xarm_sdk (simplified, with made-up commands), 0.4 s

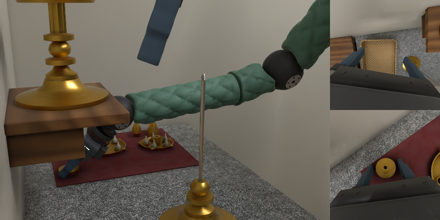R 934 -418 780, 64 -19 -75, -28 -96 0, 68. L 803 141 1155, 35 5 -93, -19 -97 -13, 110. Base. Camera 876 545 1205, -20 -94 -27, -98 21 0
right.set_servo_cartesian([934.1, -417.9, 780.1, 179.8, -41.8, -16.4])
right.set_gripper_position(524)
left.set_servo_cartesian([803.3, 141.4, 1154.6, -172.3, -19.4, -13.6])
left.set_gripper_position(850)
base.move(0.0, 0.0, 0.0)

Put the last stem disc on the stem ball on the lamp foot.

right.set_servo_cartesian([934.0, -417.4, 779.9, 179.8, -41.8, -16.4])
right.set_gripper_position(215)
left.set_servo_cartesian([803.2, 141.4, 1154.6, -172.2, -19.5, -13.6])
